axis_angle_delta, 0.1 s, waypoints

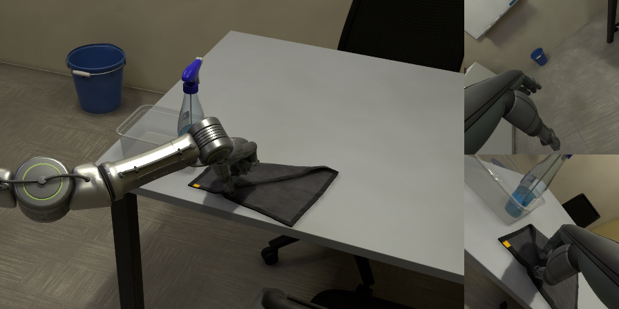R 617 -902 771, 14 -17 -98, 99 12 12, 8, tips 18 38 148, 18 76 149, 8 52 88, -12 48 78, -25 46 71. L 728 265 759, 0 0 -100, -100 0 0, 114, tips 18 13 147, 25 -124 148, 5 -124 149, -15 -125 145, -33 -123 122. Camera -574 -1288 1694, 79 26 -56, 33 -94 2

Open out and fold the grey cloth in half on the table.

right position: -2.2 -1.6 -0.4; rotation: -0.53 -0.07 0.85 6.5; gripper: 1.5; thumb: -0.1 -0.7 0.1; index: 0.0 0.0 0.0; middle: 0.0 0.0 0.0; ring: 0.0 0.0 0.0; little: 0.0 0.0 0.0
left position: 0.0 0.0 0.0; rotation: -0.04 -0.45 0.89 0.1
